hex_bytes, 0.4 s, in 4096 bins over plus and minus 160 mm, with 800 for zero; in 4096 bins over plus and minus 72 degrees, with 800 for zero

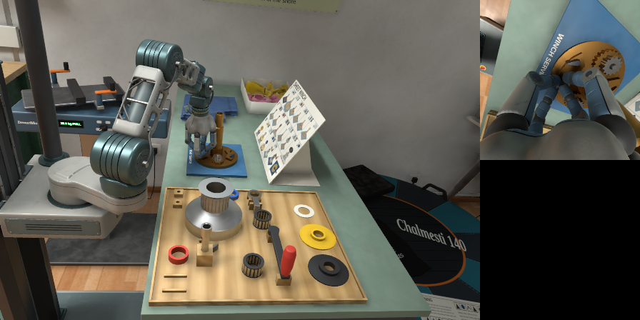R -78 657 1177, 6 100 7, 99 -4 -16, 3, tips 0 -12 157, 20 0 157, 0 10 157, -19 0 157. Base. Camera 1550, 5 50 87, 99 -10 0

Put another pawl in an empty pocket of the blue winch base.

800800800800800800CD980073280E8AF8008128008FD80E760800811800800800
